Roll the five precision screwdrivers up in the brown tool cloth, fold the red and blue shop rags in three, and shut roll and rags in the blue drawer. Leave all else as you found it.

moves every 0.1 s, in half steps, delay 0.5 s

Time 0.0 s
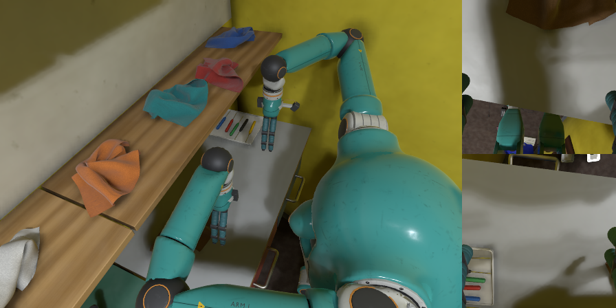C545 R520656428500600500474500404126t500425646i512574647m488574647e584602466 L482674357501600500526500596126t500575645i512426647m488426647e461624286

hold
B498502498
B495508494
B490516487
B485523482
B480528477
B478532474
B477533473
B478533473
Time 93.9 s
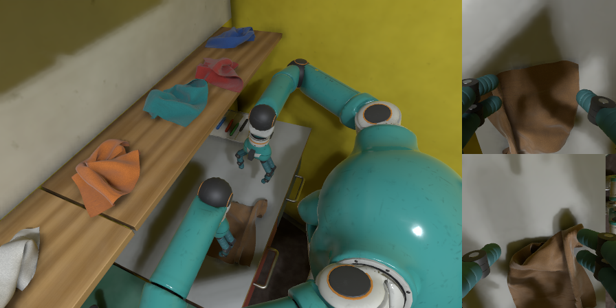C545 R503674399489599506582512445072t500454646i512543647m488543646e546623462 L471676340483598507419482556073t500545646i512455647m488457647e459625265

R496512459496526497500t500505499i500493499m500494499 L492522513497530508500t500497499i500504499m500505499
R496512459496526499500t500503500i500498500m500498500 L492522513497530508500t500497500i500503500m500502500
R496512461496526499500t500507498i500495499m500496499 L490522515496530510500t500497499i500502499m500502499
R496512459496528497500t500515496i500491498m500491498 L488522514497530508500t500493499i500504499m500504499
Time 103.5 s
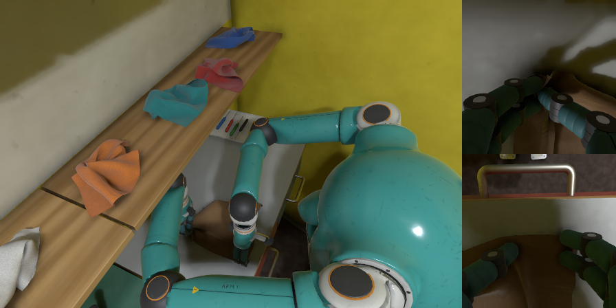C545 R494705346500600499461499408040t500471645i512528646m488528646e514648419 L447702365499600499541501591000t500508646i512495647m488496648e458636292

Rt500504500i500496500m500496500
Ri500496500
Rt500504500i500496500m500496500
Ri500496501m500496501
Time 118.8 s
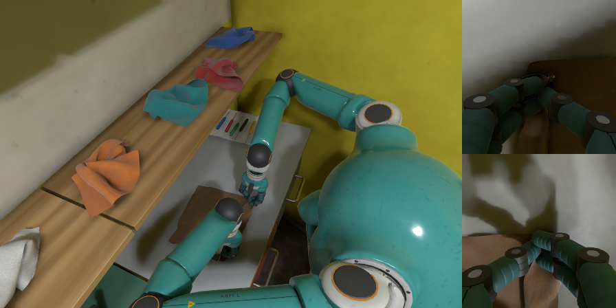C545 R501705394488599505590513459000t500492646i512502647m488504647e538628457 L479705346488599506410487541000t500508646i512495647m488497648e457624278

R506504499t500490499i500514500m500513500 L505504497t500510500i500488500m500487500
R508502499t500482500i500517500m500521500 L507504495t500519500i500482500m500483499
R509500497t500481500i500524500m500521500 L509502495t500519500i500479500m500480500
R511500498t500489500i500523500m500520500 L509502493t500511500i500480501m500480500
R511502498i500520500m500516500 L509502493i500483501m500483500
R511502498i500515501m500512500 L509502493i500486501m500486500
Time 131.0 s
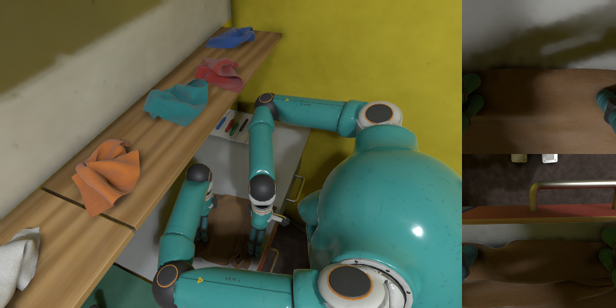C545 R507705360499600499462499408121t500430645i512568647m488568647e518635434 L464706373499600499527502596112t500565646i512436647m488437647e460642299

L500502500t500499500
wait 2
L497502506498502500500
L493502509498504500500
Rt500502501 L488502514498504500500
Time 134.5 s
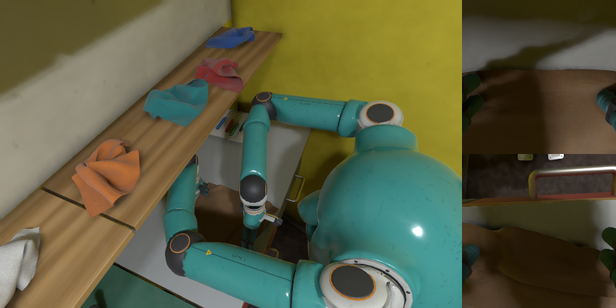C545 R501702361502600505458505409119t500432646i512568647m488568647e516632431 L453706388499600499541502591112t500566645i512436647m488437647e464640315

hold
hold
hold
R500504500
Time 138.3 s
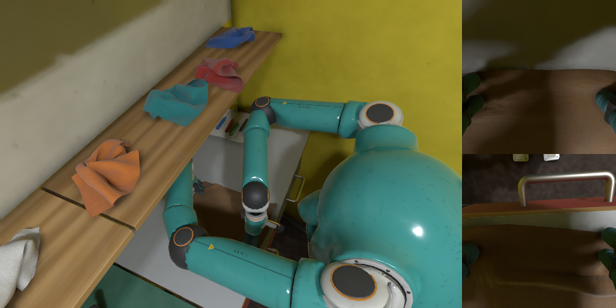C545 R503705357501600503458503409119t500431646i512567647m488568647e515635428 L448706390500600499541501591112t500565645i512436647m488437647e466640319

R500500500t500504500i500495500m500495500 L500500500t500495501i500503500m500503500
R500486502500506500500t500512500i500489500m500487501 L500486500t500488500i500511500m500511500
R499468504498512502500i500489500m500487501 L502472498i500511500m500511500
R500460514497520504500t500508500i500489500m500488500 L506468489503492505500t500492500i500511500m500511500
R504466527498528502500t500505500i500489500m500489500 L509476479509484507500t500496500i500504500m500504500
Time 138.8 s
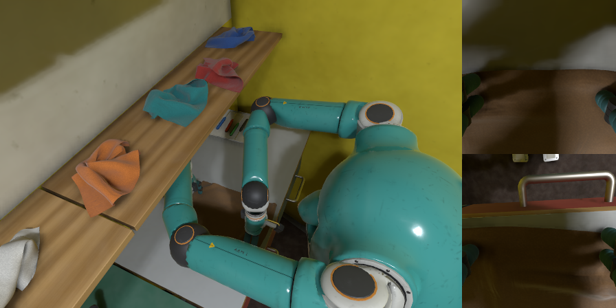C545 R503705357501600502458503409120t500431646i512567647m488568646e515635429 L447706390499600499541501591112t500565645i512436647m488437647e466639319

R504478537498532500500t500504500i500489500m500489500 L510484473511478510500t500496500i500504500m500504500
R505492543500532500500t500505500i500489500m500488500 L510488473511476510500t500503500
R507500548500532500500t500507500i500488500m500489500e528490541 L512488474513476510500t500496501i500509500m500509500
R507500548500532500500t500509500i500488500m500488500 L512488474513478510500t500497500i500502500m500501500
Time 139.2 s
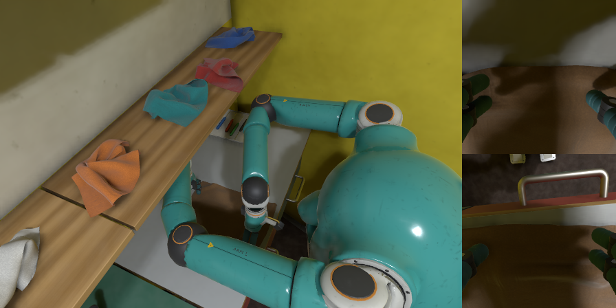C545 R503701358500600501453501412097t500442646i512557647m488556647e515633430 L447702390499600499541502591091t500554646i512446647m488447647e465638319

R505498547500532498500t500509500i500488500m500488500 L511488471512478512500t500493500i500504500m500504500
R505500547500530498500t500509500i500488500m500488500 L511490471511476510500t500499499i500498500m500497500
R507500548500530500500t500509500i500488500m500488500 L510490473511476510500
R506500550500532500500t500511500i500488500m500489500 L510490473511476510500
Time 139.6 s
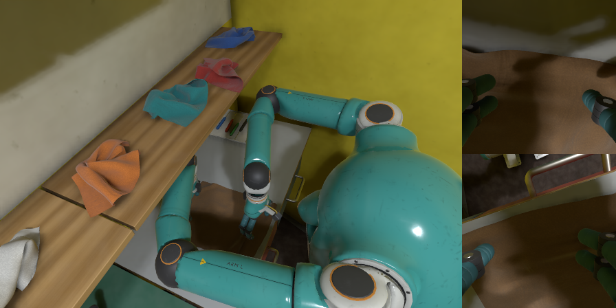C545 R504697366500600500434500425078t500448646i512544647m488542647e520631438 L449699385491599506526497597085t500553646i512451647m488452647e461637308

R507500548500532500500t500512500i500494500m500494500 L511490471513476510500
R505500547500532500500t500513500i500495500m500496500 L512488474513478510500
R505500547500532500500i500499500m500499500 L512490474511478510500
R507498548500532498500t500506498i500493498m500494498 L510490473510476512500
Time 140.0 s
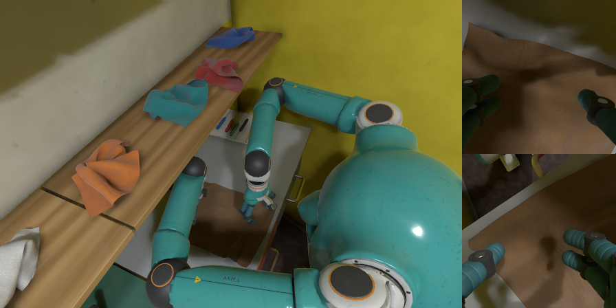C545 R505697376500600500418500443053t500459646i512529647m488528647e526629446 L452696379481597512509490599077t500548646i512454647m488454647e459637298

R507498548500532498500t500504500i500499500m500499500 L510490473512476512500
R507500548502532500500t500505498i500497499m500497499 L510488473513476510500
R507500548502530500500t500510497i500494498m500494498 L510486473512476504500
R507498548500530500500t500501500i500501500m500501500 L510484473514476500500
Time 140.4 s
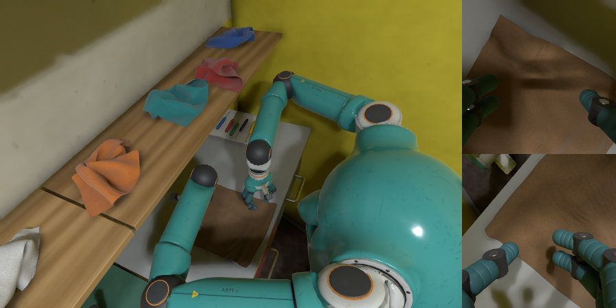C545 R506697387500600499407499464030t500473646i512521647m488520647e535628454 L454693373471594517494481598079t500549645i512453647m488452647e458637291

R505498547500532500500i500503501m500503501 L510482473514476500500
R505500547500532500500 L510480473514476500500
R505500547500532500500 L510482473514476498500
R507500548500532500500 L510482473516476499500
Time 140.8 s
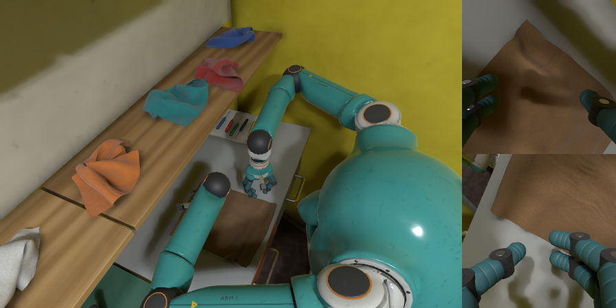C545 R508696397500600500401500487020t500480645i512517646m488517646e544627461 L456691367460590519478471593079t500549645i512453647m488452647e458638286

R507498548500532500500 L510482473514476500500
R507498548500532498500e537482512 L510480473514476500500
R505500547500532498500 L510480473514478498500
R505500547500532500500 L510482473516476499500
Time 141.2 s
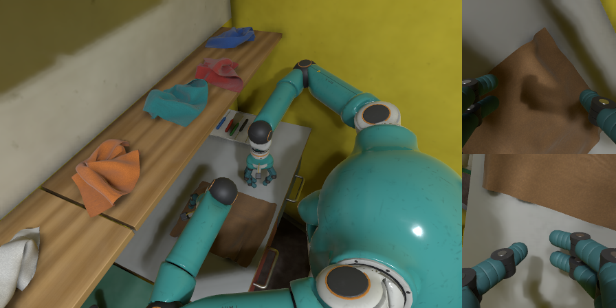C545 R509696407500600500401500510021t500480645i512518646m488518646e553625466 L458687362457588521462461584079t500549645i512453647m488452647e458638280

R507500548500532500500 L510484473514476500500
R505498545500530500500 L510482475514478500500
R504498537500524500500 L507486481510482500500
R504500525500516500500 L504490486508486499500
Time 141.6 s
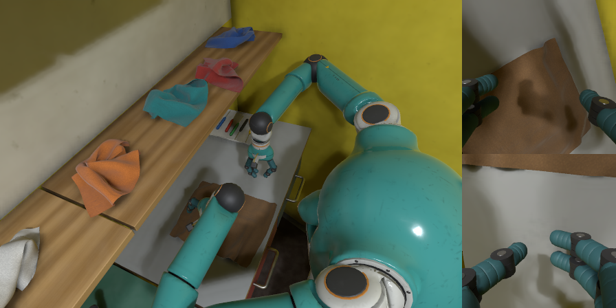C545 R510696417500600500406500534022t500480645i512519646m488519646e561623469 L460682356453585523448453571079t500549645i512453647m488452647e458639275

R502500514502508500500 L503494492
hold
L500500500
R498500500500500500500 L498500502500500500500
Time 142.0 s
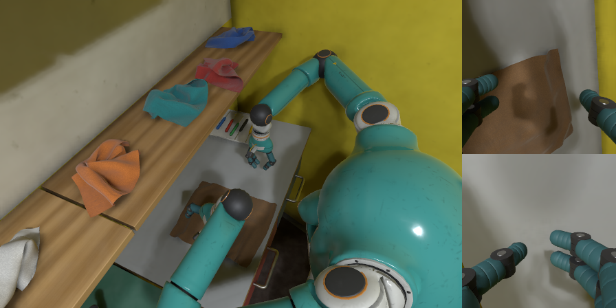C545 R512696427500600500416500554022t500480645i512519646m488519646e569621471 L462678351450583524437446556079t500549645i512453647m488452647e459640271

hold
Re504518503 L500500500
Re508536503
Re508548501
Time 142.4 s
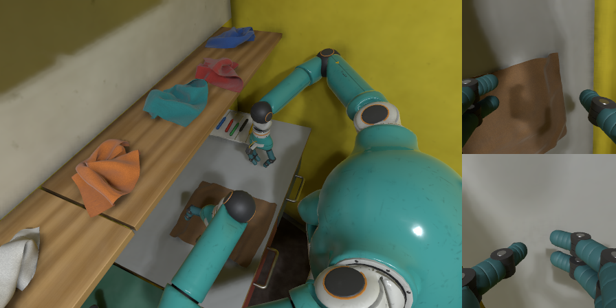C545 R512696430500600500419500559022t500480645i512519646m488519646e572620472 L463677349449582524435445552079t500549645i512453647m488452647e459640270

Re508550501
Re506552499
Re507556497
Re505556493
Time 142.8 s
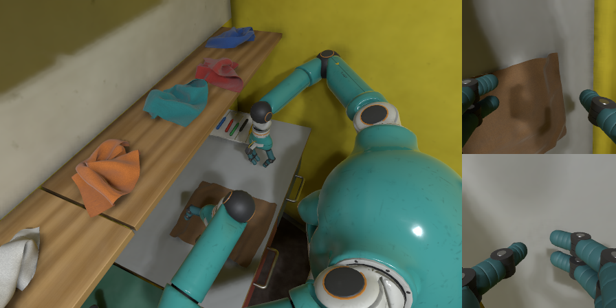C545 R512696430500600500419500559022t500480645i512519646m488519646e572621472 L463678349449583524435445552079t500549645i512453647m488452647e459640270

Re504562490
Re502564488
R500500500e501568484
Re499568480
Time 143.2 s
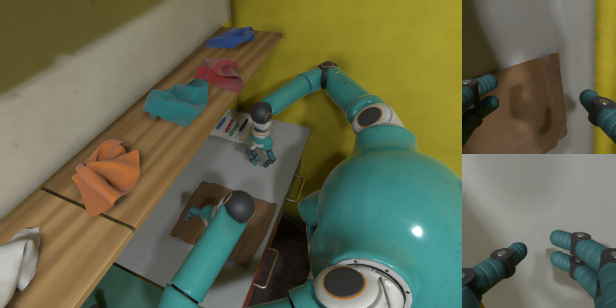C545 R512696430500600500419500559022t500480645i512519646m488519646e573632472 L463677349449583524435445552079t500549645i512453647m488452647e459641270

Re496566477
Re497546483
hold
hold
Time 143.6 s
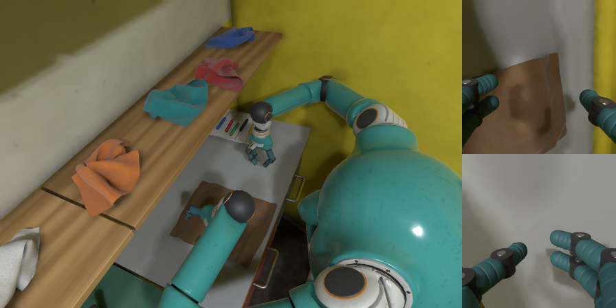C545 R512696430500600500419500559022t500480645i512519646m488519646e575645470 L463677349449583524435445552079t500549645i512453647m488452647e459640270

hold
hold
B503502505
B510509519
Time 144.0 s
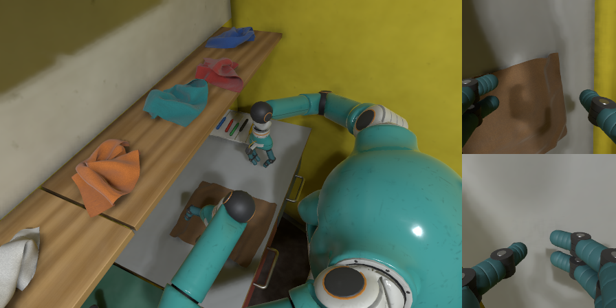C545 R512696430500600500419500559022t500480645i512519646m488519646e574658466 L463677349449583524435445552079t500549645i512453647m488452647e459640270

B520517537
B527524551
B529526554
B525522547
B517514532
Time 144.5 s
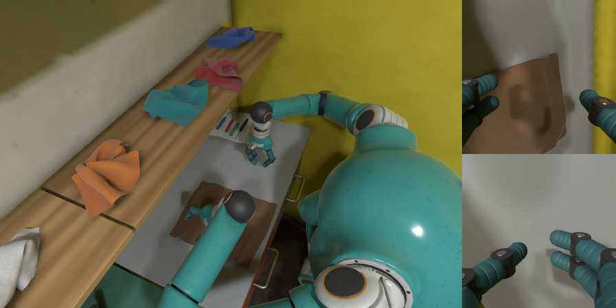C545 R511696430500600500419500559022t500480645i512519646m488519646e573658466 L463677349448582523435445551079t500549645i512453647m488452647e459640269

hold
hold
hold
hold
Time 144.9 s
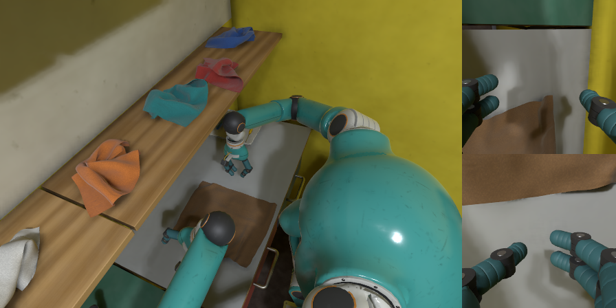C545 R486696416500600500412500547022t500480645i512519646m488519646e543658460 L448678330446583516428445542079t500549645i512453647m488452647e456640250

hold
hold
hold
R507500519e518478515
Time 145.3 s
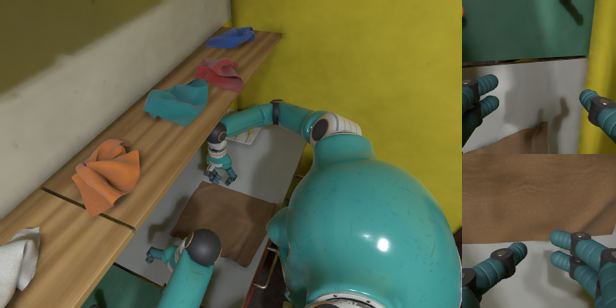C545 R476696409500600500409500542022t500480645i512519646m488519646e530658457 L443677321445583513426445538079t500549645i512453647m488452647e455640242

R514500541e537454532
R521500562e556428541
R526502577e569430539
R527500583
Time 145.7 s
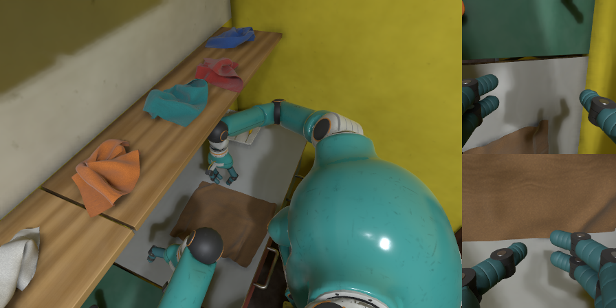C545 R476696409500600500409500542022t500480645i512519646m488519646e531658457 L443677321445583513426445538079t500549645i512453647m488452647e455640242

R529504584
R527500585
R527500583e563460510
R529500584
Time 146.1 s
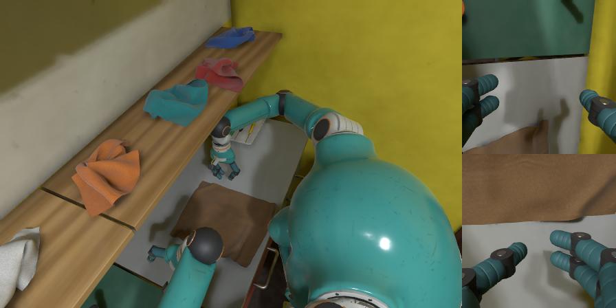C545 R479696417500600500409500542022t500480645i512519646m488519646e537649462 L443678321445583513426445538079t500549645i512453647m488452647e455640242

R529502584
R527502585502498500500
R527502583
R527500583
